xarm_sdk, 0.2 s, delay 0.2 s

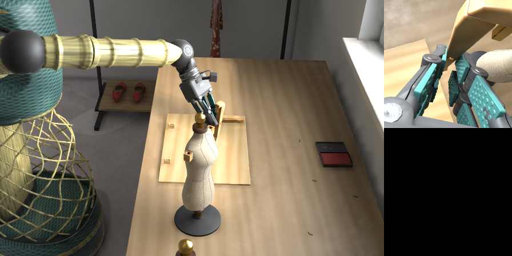R 843 -278 275, 50 -22 -84, -41 -91 -1, 15. Base. Camera 1040 -1628 1220, -15 80 -58, 98 20 1
arm.set_servo_cartesian([843.2, -278.3, 275.0, -179.4, -33.0, -24.7])
arm.set_gripper_position(110)
base.move(0.0, 0.0, 0.0)

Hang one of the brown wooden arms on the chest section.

arm.set_servo_cartesian([848.7, -338.9, 278.1, -179.7, -40.7, -19.8])
arm.set_gripper_position(0)
base.move(0.1, 0.0, 0.0)
